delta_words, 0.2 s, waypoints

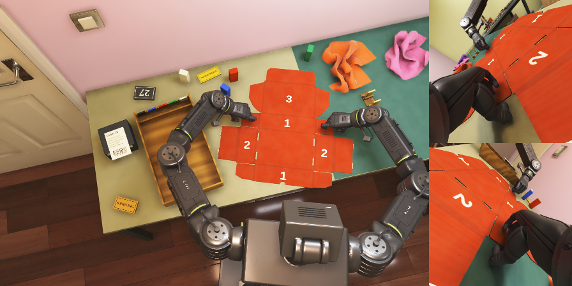R 394 1447 520, -14 99 2, -98 -14 16, 23, tips 14 15 90, 13 64 91, 5 37 62, -8 34 56, -18 33 50. L 54 1446 562, 14 99 -1, -99 14 9, 23, tips 14 -15 90, 13 -64 91, 5 -37 62, -8 -34 55, -18 -33 50. Base. Camera 1448, -4 95 31, 100 5 0

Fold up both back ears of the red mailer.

R down 4t500500500i500500500m500500500r500500500l500500500 L down 3t500500500i500500500m500500500r500500500l500500500 B500500500
